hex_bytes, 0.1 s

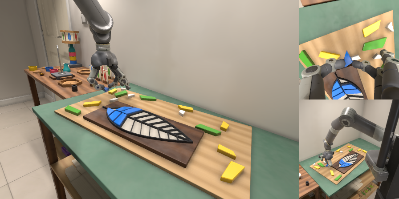R -191 258 712, 3 100 3, 81 -4 59, 17, tips 0 -22 158, 30 98 175, 0 18 160, -30 99 174. Base. Camera 339, 2 39 92, 100 -6 0

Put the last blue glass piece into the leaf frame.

7638087F57F57F2A01FC18008008008008008008008008008007EF809800800800
